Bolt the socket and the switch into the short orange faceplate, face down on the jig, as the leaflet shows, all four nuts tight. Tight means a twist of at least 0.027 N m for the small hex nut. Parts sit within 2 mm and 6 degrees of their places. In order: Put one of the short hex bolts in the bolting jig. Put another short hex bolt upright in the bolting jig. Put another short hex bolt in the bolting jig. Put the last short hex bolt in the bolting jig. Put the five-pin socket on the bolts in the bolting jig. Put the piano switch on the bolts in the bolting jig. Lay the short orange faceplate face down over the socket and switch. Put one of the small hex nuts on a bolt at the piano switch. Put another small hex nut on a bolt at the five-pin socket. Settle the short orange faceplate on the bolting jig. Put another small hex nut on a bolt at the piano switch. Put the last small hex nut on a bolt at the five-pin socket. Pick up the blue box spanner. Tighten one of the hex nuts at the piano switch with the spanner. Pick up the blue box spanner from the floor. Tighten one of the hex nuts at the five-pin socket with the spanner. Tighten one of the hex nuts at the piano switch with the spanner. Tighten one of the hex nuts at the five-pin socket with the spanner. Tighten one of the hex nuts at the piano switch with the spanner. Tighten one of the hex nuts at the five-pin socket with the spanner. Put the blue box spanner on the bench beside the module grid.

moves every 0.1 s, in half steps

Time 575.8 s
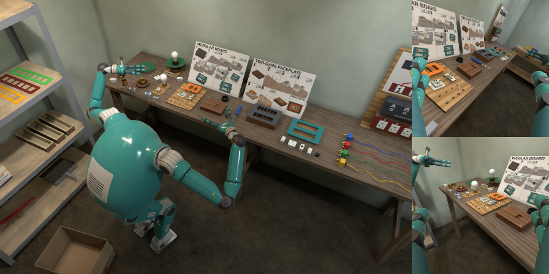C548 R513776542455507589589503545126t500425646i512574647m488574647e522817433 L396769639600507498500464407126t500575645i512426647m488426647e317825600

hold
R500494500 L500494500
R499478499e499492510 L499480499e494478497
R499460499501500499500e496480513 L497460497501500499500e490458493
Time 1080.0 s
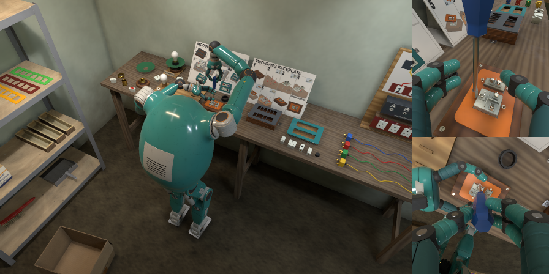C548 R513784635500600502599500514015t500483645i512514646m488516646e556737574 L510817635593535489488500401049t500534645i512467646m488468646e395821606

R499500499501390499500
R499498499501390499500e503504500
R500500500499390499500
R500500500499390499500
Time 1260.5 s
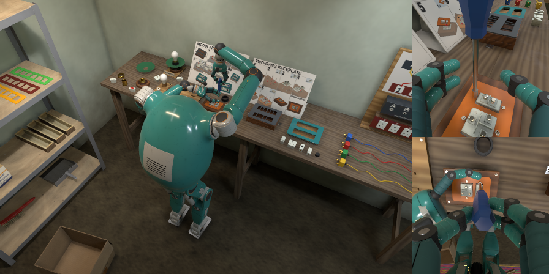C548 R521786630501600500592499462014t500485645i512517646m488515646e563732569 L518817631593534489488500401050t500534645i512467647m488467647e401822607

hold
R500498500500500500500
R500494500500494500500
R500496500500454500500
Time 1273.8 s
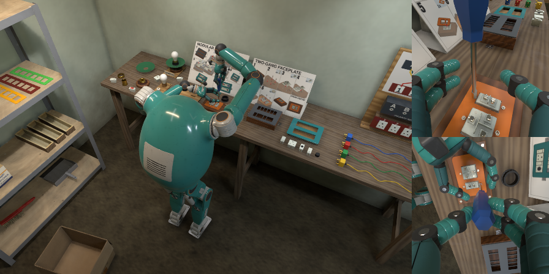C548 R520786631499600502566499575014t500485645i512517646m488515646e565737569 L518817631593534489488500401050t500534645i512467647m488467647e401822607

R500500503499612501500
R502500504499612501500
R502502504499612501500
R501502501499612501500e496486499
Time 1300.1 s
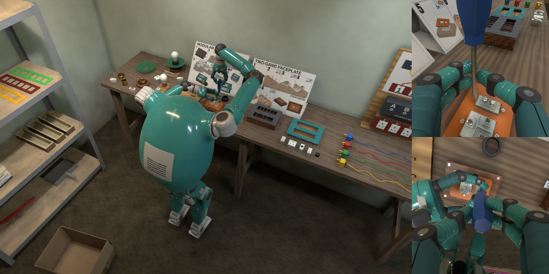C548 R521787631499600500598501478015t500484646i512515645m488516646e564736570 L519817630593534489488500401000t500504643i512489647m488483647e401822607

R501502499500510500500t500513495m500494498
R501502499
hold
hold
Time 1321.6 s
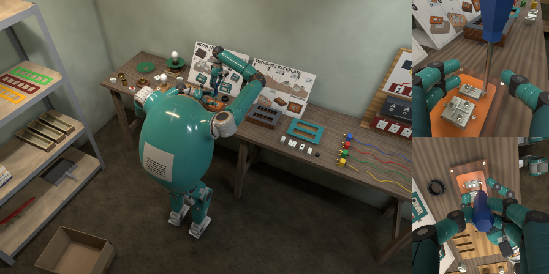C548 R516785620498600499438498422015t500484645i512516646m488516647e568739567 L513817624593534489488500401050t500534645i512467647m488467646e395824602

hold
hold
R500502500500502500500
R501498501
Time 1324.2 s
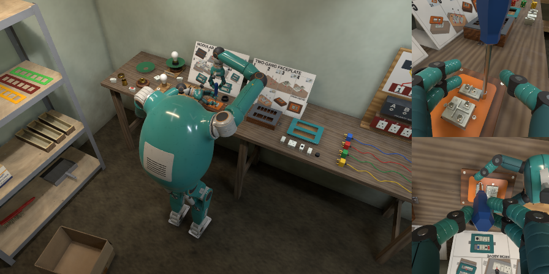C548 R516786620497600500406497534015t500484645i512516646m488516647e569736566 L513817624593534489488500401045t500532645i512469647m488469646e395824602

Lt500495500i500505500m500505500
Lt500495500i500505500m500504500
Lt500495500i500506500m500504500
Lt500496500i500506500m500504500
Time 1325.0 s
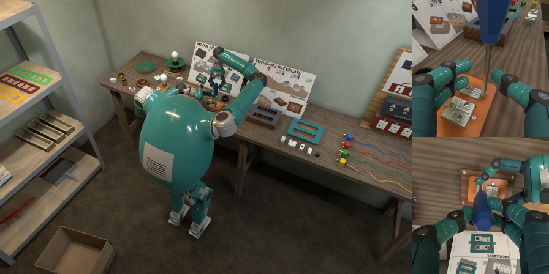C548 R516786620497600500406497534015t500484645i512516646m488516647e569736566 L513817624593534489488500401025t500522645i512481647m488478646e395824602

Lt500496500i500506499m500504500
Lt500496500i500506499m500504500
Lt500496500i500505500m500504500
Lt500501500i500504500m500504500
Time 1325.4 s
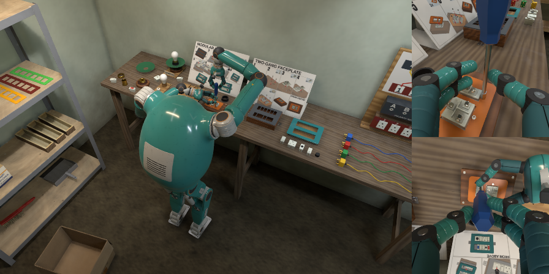C548 R516786620497600500406497534015t500484645i512516646m488516647e569736566 L513817624593534489488500401014t500517645i512489646m488483646e395824602

Lt500501500i500504500m500504500
Li500505500m500504500
Li500505500m500504500
Li500504500m500504500
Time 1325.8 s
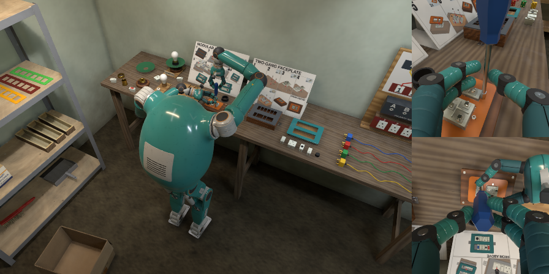C548 R516786620497600500406497534015t500484645i512516646m488516647e569736566 L513817624593534489488500401011t500518645i512493647m488487646e395824602

Lm500504500
Lm500504500
Lm500504500
Lm500505500
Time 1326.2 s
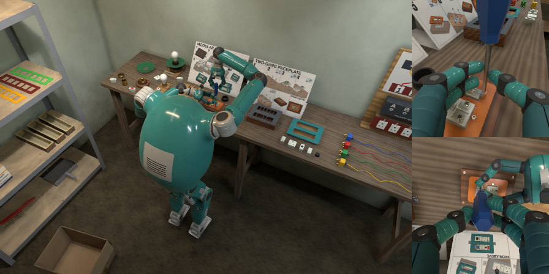C548 R516786620497600500406497534015t500484645i512516646m488516647e569736566 L513817624593534489488500401007t500518645i512496646m488492646e395824602

Lt500498500i500501500m500501500
Lt500494498i500504498m500502498
Lt500492498i500505498m500503498
Li500505498
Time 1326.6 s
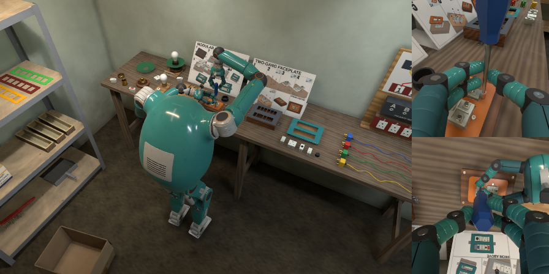C548 R516786620497600500406497534015t500484645i512516646m488516647e569736566 L513817624593534489488500401003t500516645i512497646m488495645e395824602

hold
Li500505498
hold
hold
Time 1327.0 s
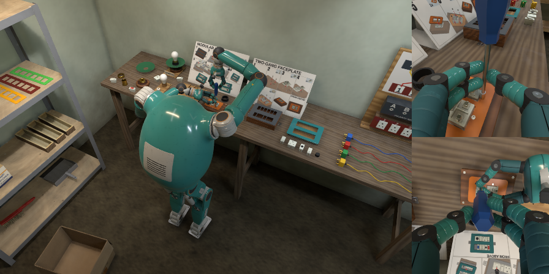C548 R516786620497600500406497534015t500484645i512516646m488516647e569736566 L513817624593534489488500401002t500516645i512497646m488497645e395824602

hold
L500500506
L500500508
hold
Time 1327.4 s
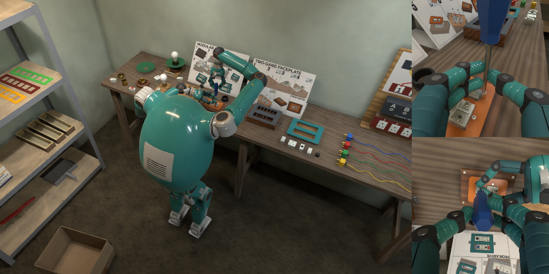C548 R516786620497600500406497534015t500484645i512516646m488516647e569736566 L513817624593534489488500401002t500516646i512498646m488497645e395824602

Li500503499
hold
Lt500493497
hold
R500502500500508500500
R500502500500526500500
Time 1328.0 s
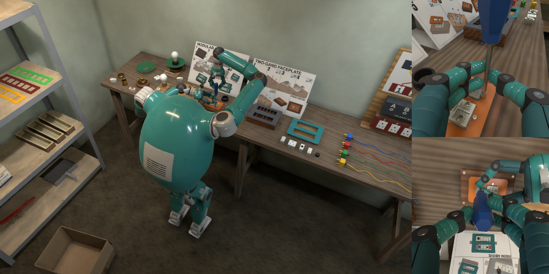C548 R516786620497600500408497538015t500484645i512516646m488516647e569736566 L513817624593534489488500401002t500517645i512498646m488497645e395824602

R501502499499534501500
R500502500499522501500
R500502500
hold
hold
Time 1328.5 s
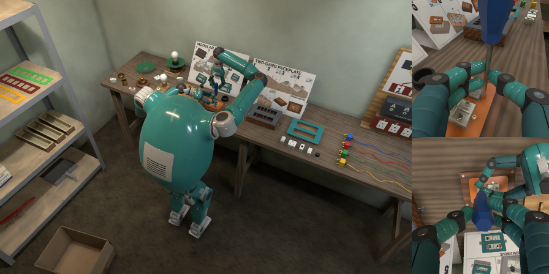C548 R516786620496600500414497550015t500484645i512516646m488516647e569736566 L513817624593534489488500401002t500517645i512498646m488497645e395824602

hold
hold
hold
hold
hold
hold
hold
hold
hold
hold
hold
hold
hold
Li500502499
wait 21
R500502500500522500500
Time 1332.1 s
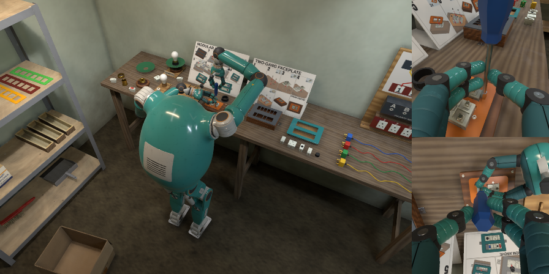C548 R516786620496600500415497552015t500484645i512516646m488516647e569736566 L513817624593534489488500401002t500517645i512498646m488497645e395824602

R500502500500538500500
R500502500500528500500t500512496i500489496m500488495
hold
hold
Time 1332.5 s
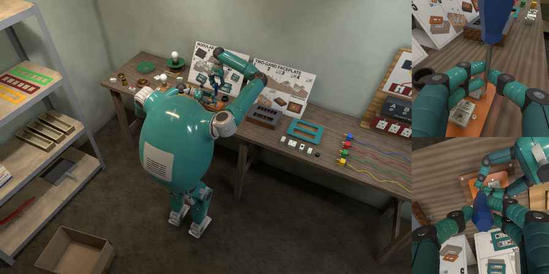C548 R516786620496600501424497565015t500484646i512516646m488516647e569735565 L513817624593534489488500401002t500517645i512498646m488497645e395824602

hold
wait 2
R500502500499522501500e499492499
R500502500499538501500
R500502500500528500500
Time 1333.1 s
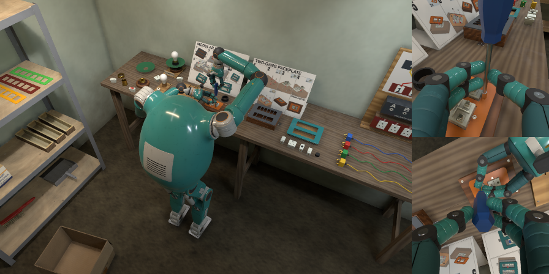C548 R516786620496600501436497577015t500484646i512515646m488516647e569734565 L513817624593534489488500401002t500517645i512498646m488497645e395823602

hold
hold
hold
hold
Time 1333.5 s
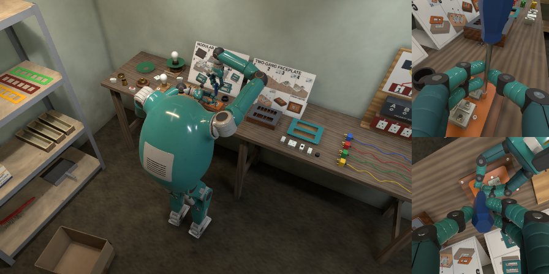C548 R516786620497600501437497578015t500484646i512514646m488516647e569734565 L513817624593534489488500401002t500517645i512498646m488497645e395823602

hold
hold
hold
hold
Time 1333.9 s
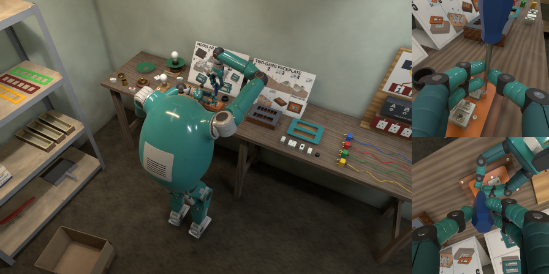C548 R516786620497600501437497578015t500484646i512514646m488516647e569734565 L513817624593534489488500401002t500517645i512498646m488497645e395823602

hold
hold
Rt500511496i500493497m500488496
Rt500512495i500492497
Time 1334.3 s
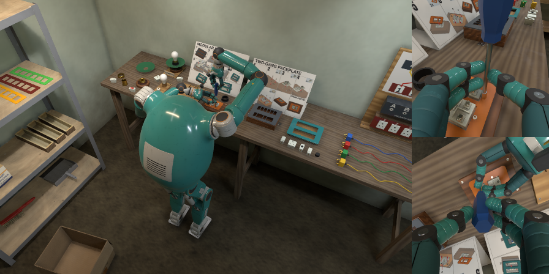C548 R516786620497600501437497578015t500483646i512514646m488516647e569734565 L513817624593534489488500401002t500517645i512498646m488497645e395823602

Rt500513495m500487495
hold
hold
hold
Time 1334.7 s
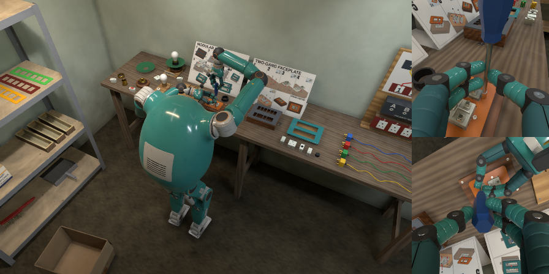C548 R516786620497600501437497578015t500484646i512514646m488516647e569734565 L513817624593534489488500401002t500517645i512498646m488497645e395823602

hold
hold
hold
hold
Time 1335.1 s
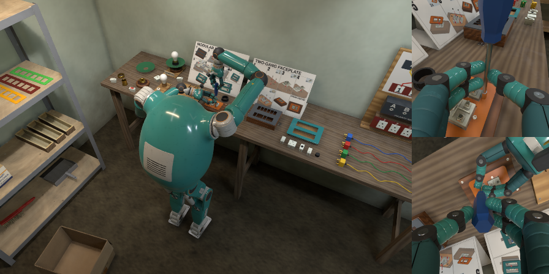C548 R516786620497600501437497578015t500484646i512514646m488516647e569734565 L513817624593534489488500401002t500517645i512498646m488497645e395823602

hold
R500500500500490500500
R500500500500480500500
R500500500500484500500t500511496i500493498m500488496
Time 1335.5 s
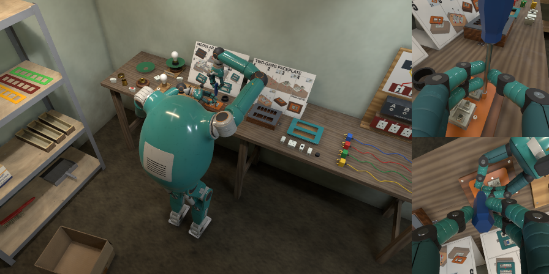C548 R516786620496600501431497572015t500484646i512514646m488516647e569734565 L513817624593534489488500401002t500517645i512498646m488497645e395823602

Rt500509497i500495498m500490497
hold
hold
hold
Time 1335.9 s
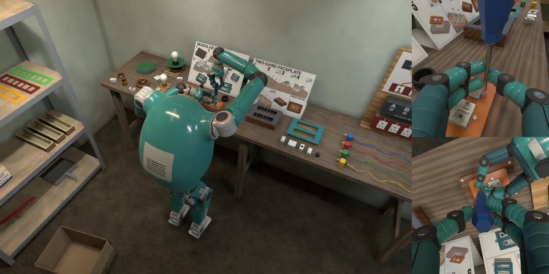C548 R516786620496600501430497571015t500483646i512515646m488517647e569735565 L513817624593534489488500401002t500517645i512498646m488497645e395823602

hold
hold
L501500501t500496499i500501500
L500500500t500499500i500501500
L499500499t500502500i500499500m500498500
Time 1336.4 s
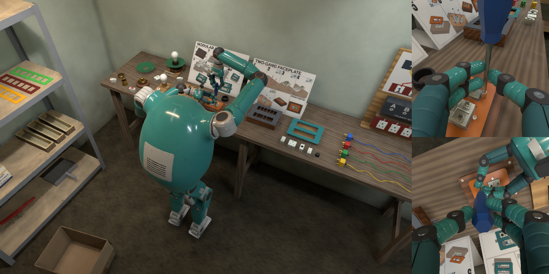C548 R516786620496600501430497571015t500483646i512515646m488517647e569735565 L513817624593534489488500401003t500518646i512498646m488497645e395824602

Lt500503500i500497500m500497500
Lt500504499i500496499m500495500
Lt500507500i500489500m500488501
Lt500514500i500479500m500479502
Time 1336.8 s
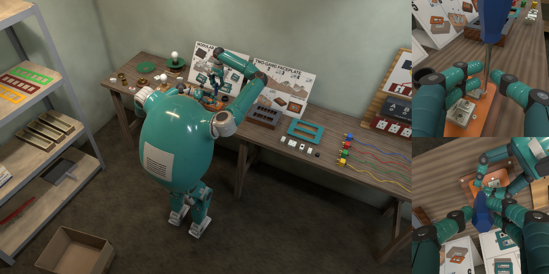C548 R516786620496600501430497571015t500483646i512515646m488517647e569735565 L513817624593534489489500401012t500522645i512493646m488492645e395824602

Lt500517501i500478501m500476502
Lt500511500i500480500
Lt500503500i500487500m500489500
hold
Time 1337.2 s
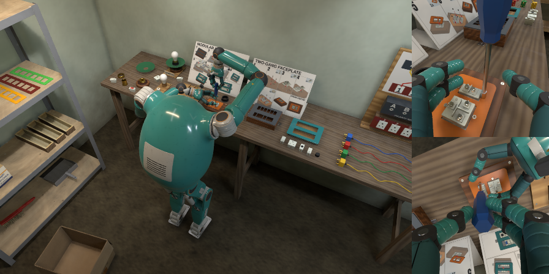C548 R516786620496600501430497571015t500483646i512515646m488517647e569735565 L513817624593534489489500401049t500536646i512470646m488469647e395824602

Lt500498500
R500498500500496500500
R500492500500494500500
R500486500500494500500
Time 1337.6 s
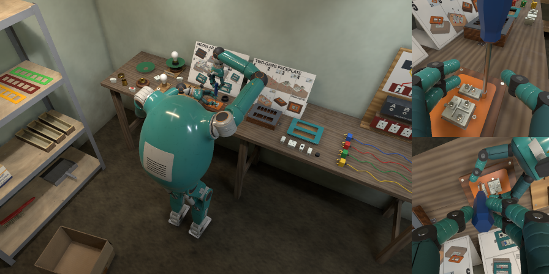C548 R516785620496600501428497570015t500483646i512515646m488517647e569734565 L513817624593534489488500401050t500535646i512467646m488467646e395824602

R500478500
R500474500500492500500 L500494500499500499500
R500472500500484500500 L501486499498500496500
R501482499501478499500 L500472497498500490500
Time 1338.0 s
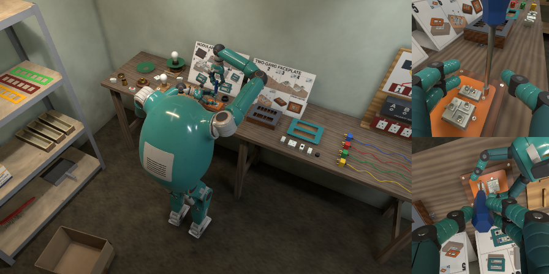C548 R516780620496600501423497564015t500483646i512515646m488517647e569732565 L513816624594533489488500401050t500534646i512467646m488467646e395824602

R501492499501474499500 L500458497498500484500
R501498501500470500500 L500448497497500480500
R501500501500470500500 L500444494497500480500
R500500500500470500500 L500444494498500479500
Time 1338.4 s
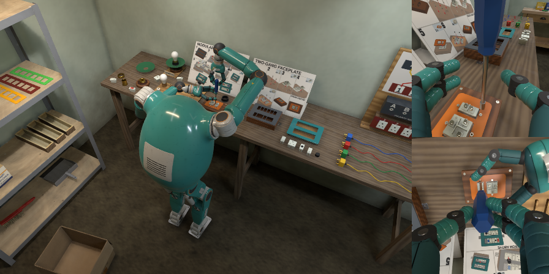C548 R517779620496600500412497547015t500483646i512515646m488517647e569733565 L513805623597520489489500401050t500534646i512467646m488467646e395824601

R500500500500470500500 L500442494497500477500
R500500500500470500500i500496499e500498500 L501444496495500479500
R501500501501472501500 L501450496498500482500
R501500501501472501500 L500462497498500484500
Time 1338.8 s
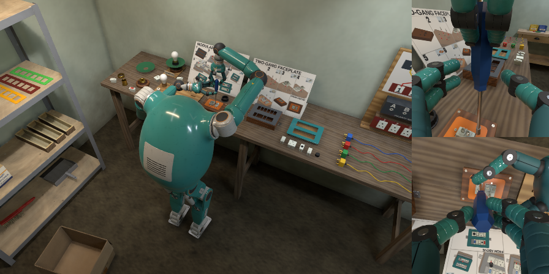C548 R517779620496600500403496526016t500483646i512515646m488517647e569733565 L513793622599505488488499401050t500534646i512467646m488467646e397826600

R501500501500472500500 L501474499498500490500
R500500500500480500500 L501488499
R500500500500492500500 L500496500500500497500
hold
